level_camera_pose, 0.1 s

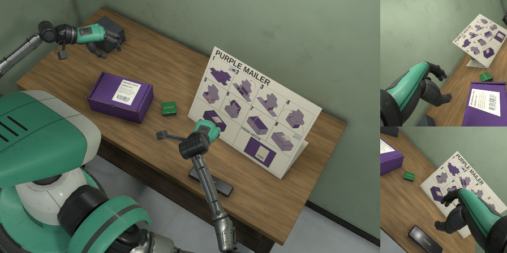R 35 1129 675, 4 99 12, 32 -13 94, 49, tips 15 15 125, 24 79 125, 7 79 125, -10 40 66, -21 39 60. L -279 1054 994, 41 91 13, -86 42 -28, 43, tips 14 -18 124, 23 -76 126, 7 -76 125, -10 -40 66, -22 -39 60. Base. Camera 2103, 0 84 54, 100 0 0
R509782419504599512532487594049t500500500i500500500m500500500r500500500l500500500 L430764499541591513414542472043t500500500i500500500m500500500r500500500l500500500 B500500500

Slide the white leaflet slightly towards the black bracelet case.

done
